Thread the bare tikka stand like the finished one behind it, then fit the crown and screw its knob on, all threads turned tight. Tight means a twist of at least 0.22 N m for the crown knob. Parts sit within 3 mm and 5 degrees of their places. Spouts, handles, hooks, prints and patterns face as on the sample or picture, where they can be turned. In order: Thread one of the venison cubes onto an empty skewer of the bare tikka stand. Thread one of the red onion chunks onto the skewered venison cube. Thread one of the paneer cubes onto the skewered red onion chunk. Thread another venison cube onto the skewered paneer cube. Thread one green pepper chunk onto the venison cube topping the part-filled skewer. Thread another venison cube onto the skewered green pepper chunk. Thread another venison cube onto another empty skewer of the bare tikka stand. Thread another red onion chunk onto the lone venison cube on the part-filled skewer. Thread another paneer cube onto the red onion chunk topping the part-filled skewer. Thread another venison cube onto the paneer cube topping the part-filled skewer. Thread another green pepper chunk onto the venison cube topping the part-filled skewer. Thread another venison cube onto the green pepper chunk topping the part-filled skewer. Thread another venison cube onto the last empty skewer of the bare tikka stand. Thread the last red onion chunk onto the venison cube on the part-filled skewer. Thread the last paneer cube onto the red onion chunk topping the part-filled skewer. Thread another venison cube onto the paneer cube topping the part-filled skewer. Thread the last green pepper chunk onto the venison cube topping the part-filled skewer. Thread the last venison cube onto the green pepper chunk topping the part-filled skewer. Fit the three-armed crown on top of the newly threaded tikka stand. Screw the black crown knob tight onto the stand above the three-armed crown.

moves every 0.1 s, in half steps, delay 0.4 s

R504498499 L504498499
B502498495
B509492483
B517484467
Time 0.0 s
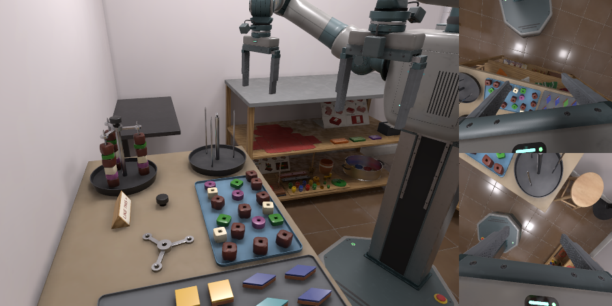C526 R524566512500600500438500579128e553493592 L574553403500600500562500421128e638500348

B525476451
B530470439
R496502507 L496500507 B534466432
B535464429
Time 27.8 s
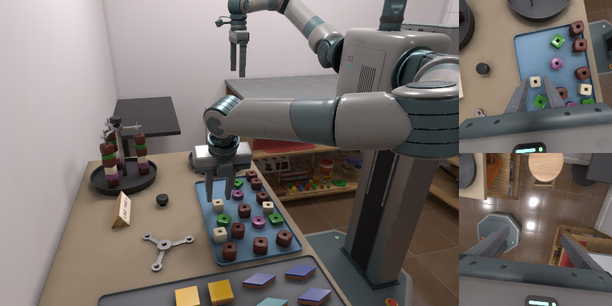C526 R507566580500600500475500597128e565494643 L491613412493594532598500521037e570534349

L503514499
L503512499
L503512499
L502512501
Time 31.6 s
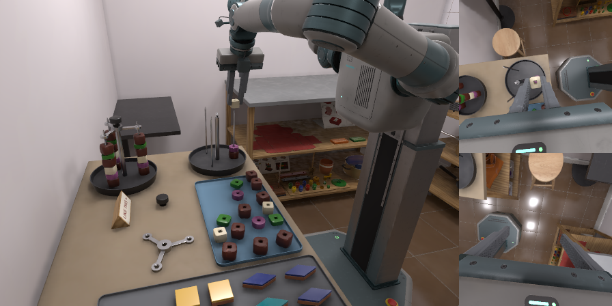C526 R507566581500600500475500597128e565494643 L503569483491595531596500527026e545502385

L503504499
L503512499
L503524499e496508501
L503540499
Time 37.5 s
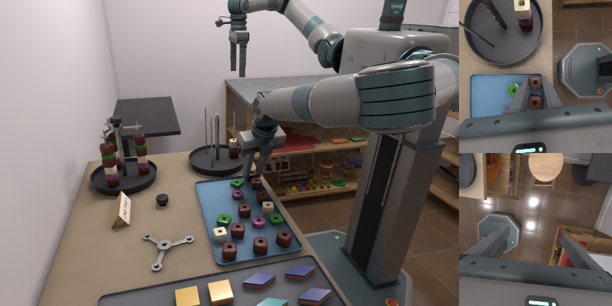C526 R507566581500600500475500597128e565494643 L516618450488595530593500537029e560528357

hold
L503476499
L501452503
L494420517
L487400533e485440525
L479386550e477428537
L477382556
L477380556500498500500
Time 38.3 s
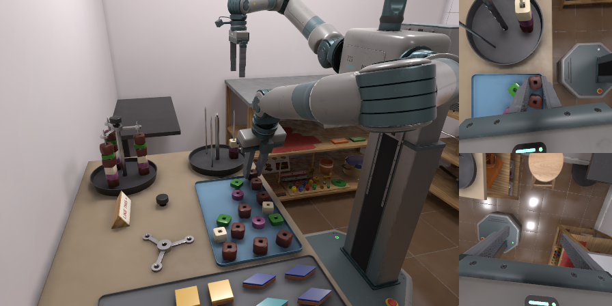C526 R507566580500600500475500597128e565494643 L516614450488595530593500537029e561525357

L478378554
L480378554
L480384561502498501500e479432556
L473402575
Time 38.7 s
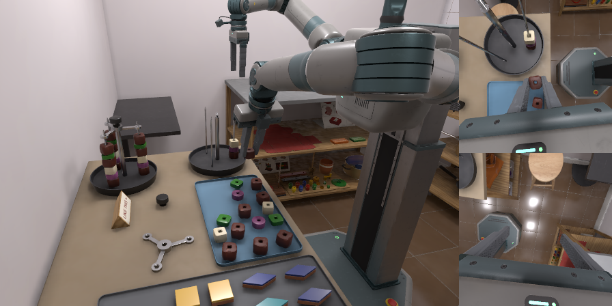C526 R507566581500600500475500597128e565494643 L513596458488595530593500537029e557513364

L466424590500498500500
L466454590
L472476577
L484492547
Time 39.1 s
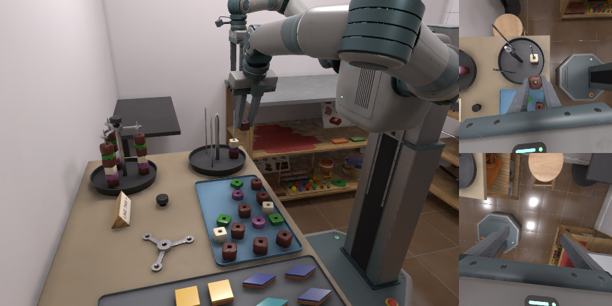C526 R507566580500600500475500597128e565494643 L509577467488595530592500538029e554502372

hold
L501498504
hold
hold
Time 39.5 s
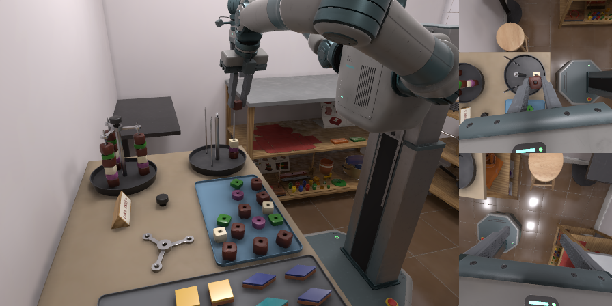C526 R507566581500600500475500597128e565494643 L503570481488595529592500539029e547498385

hold
L502502501
L503508499
L503518499
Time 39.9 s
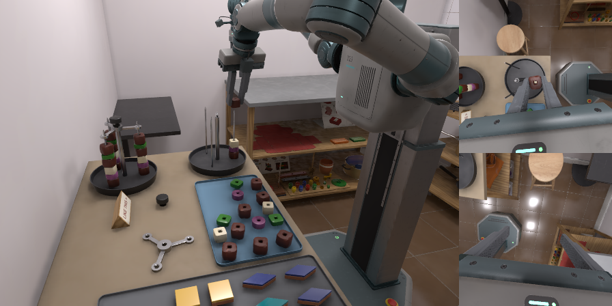C526 R507566580500600500475500597128e565494643 L503569483488595530592500539029e546498385

L503530499
L503546499
L503562499
L503584497e483540501
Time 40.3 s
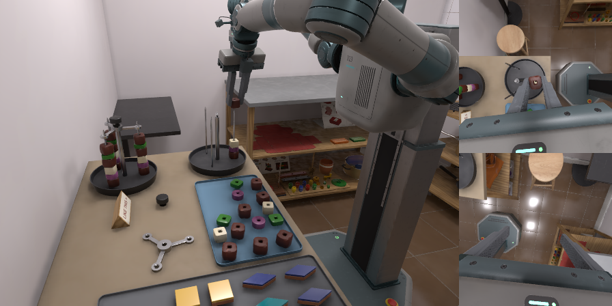C526 R507566581500600500475500597128e565494643 L503570483488595530592500539029e546499386

L503606497500500500500
L503616497
L503616497
L503598497
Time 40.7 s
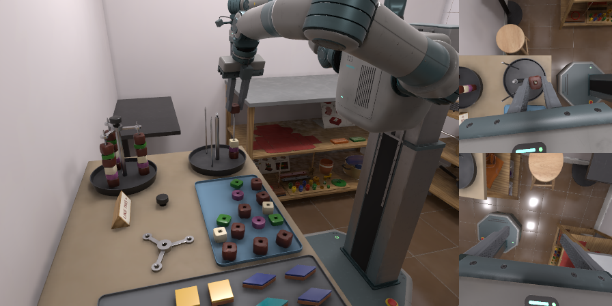C526 R507566581500600500475500597128e565494643 L502577483487594530592500539029e544503385

L503572497
L503544497
hold
hold
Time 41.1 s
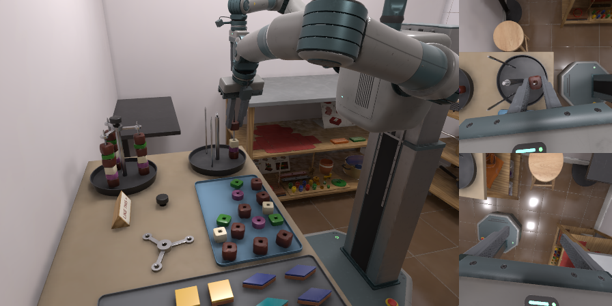C526 R507566581500600500475500597128e565494643 L502593483487594531592500539029e541512385

hold
hold
L503504497
L503498497498500499510
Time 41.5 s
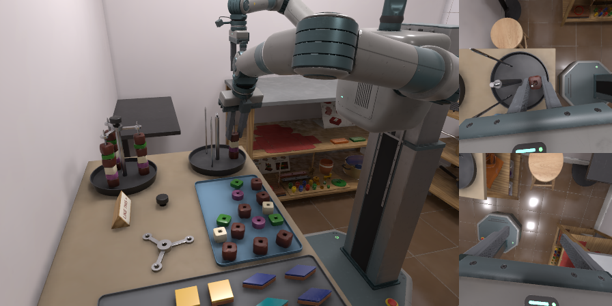C526 R507566581500600500475500597128e565494643 L502599483487594531592500539029e540515385

L503496497
L503490497
L507468492e508478496
L511452479500498500500e518470485
L511452447500490500500e535468459
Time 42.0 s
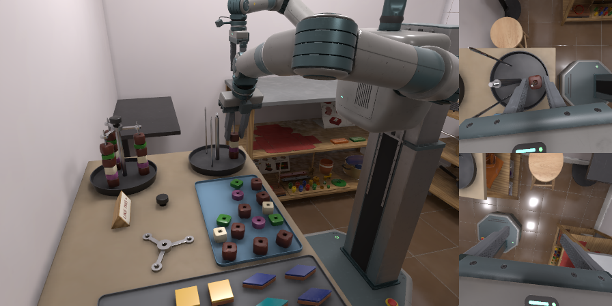C526 R507566581500600500475500597128e565494643 L502600483487594530592500539039e540515385

L513472416500478500503
L510500394500466500500
L509522385500456500500
L507538384500452500500
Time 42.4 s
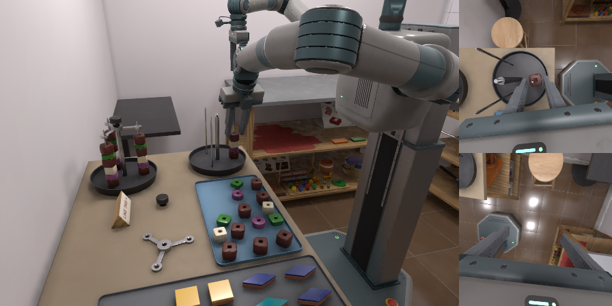C526 R507566581500600500475500597128e565494643 L503594480487595530592500540039e543510383

L506544388500450500500e552518433
L505552390500450500500e550520439
L505556396500452500500
L503562415500460500500
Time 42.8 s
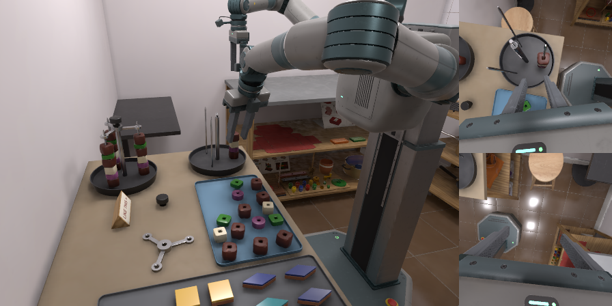C526 R507566580500600500475500597128e565494643 L504596462480594526581500559042e552510370

L503562440500470500500
L501546465
hold
hold
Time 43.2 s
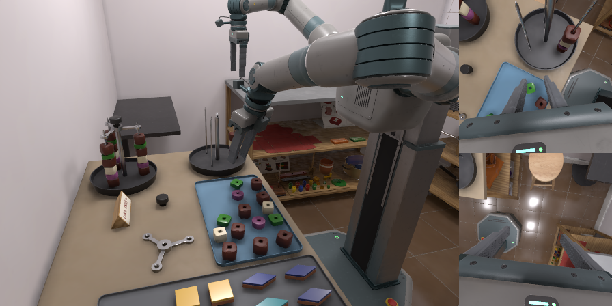C526 R507566581500600500475500597128e565494643 L504605446474594521562500578042e560514360

hold
hold
hold
L503516499500496500500
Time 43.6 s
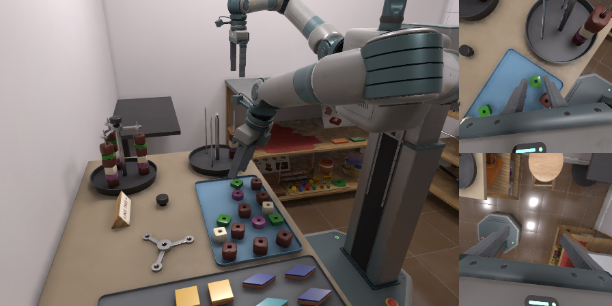C526 R507566581500600500475500597128e565494643 L504611441473594519556500583042e561518358

L504534501500494500500
L504548499
L504550499e484532509
L503534499
hold
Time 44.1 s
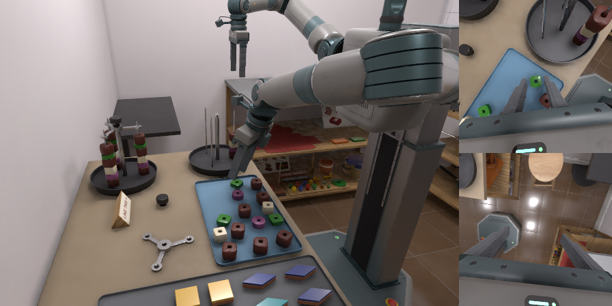C526 R507566581500600500475500597128e565494643 L504613441472594518555500584042e560520358

hold
L503500499500500500485
hold
L501500498
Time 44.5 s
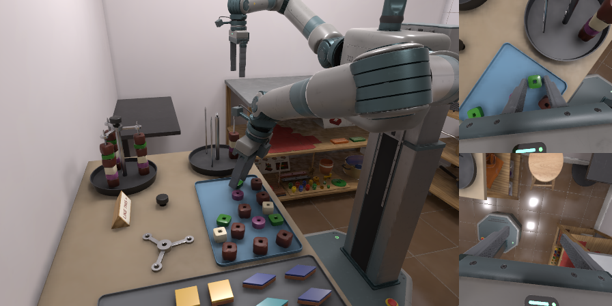C526 R507566581500600500475500597128e565494643 L505620441472594518554500584042e559524359

hold
hold
hold
L503476499
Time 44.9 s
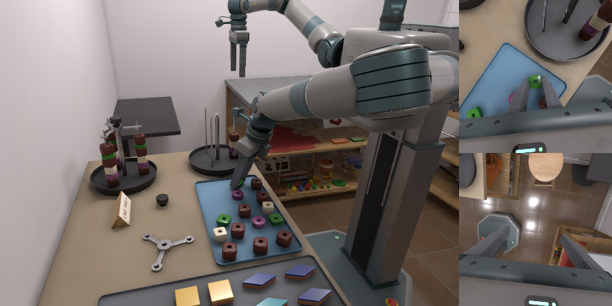C526 R507566581500600500475500597128e565494643 L505620441473595518554500584030e559524359

L503450503
L499418523
L497398546500502500500e487432532
L495386566500504500500e475426549
L494382574e476420553
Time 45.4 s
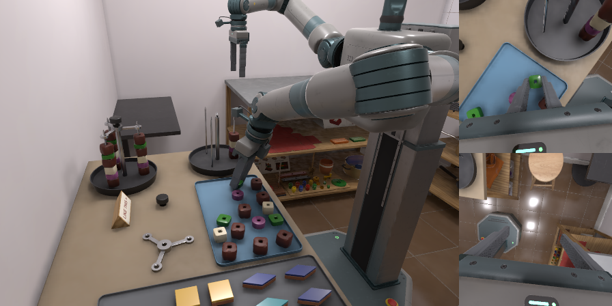C526 R507566581500600500475500597128e565494643 L504618441473595518554500584030e559522359

L496380575500506500500e477426556
L497380571500506500500e484426554
L501380572500506500500e486428554
L502386577500506500500e484432560
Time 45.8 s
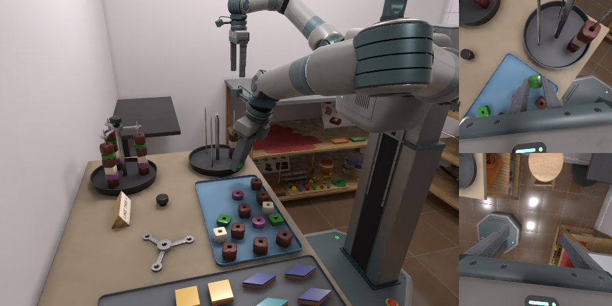C526 R507566581500600500475500597128e565494643 L504602449473595518555500584030e557511365

L502402594500506500500e473440573
L502426606500506500500e463452585
L500454606e459468585
L500478589e463482574
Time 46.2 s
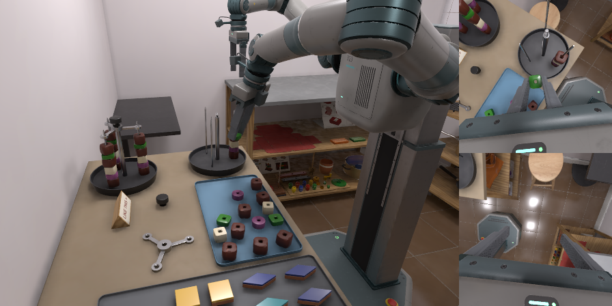C526 R507566581500600500475500597128e565494643 L503583461473595518557500582030e554498374

L501492555502502501500e476494547
hold
L502498507
hold
